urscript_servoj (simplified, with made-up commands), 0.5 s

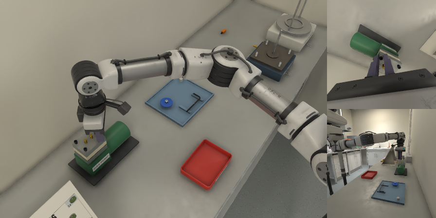R joints 20 96 -86 75 95 -96 -162, 816 189 144, -1 0 -100, -61 79 0, 15. Torso joints 607. Base. Camera 379 533 866, 36 -55 -75, -82 -57 3
servoj([0.3410, 1.6787, -1.4950, 1.3082, 1.6625, -1.6818, -2.8244])
rq_move(221)
set_torso([0.607])
set_base([0.000, 0.000, 0.0000])

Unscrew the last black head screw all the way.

servoj([0.3395, 1.7052, -1.5292, 1.3066, 1.6922, -1.6595, -1.6634])
set_base([0.000, 0.000, -0.0002])
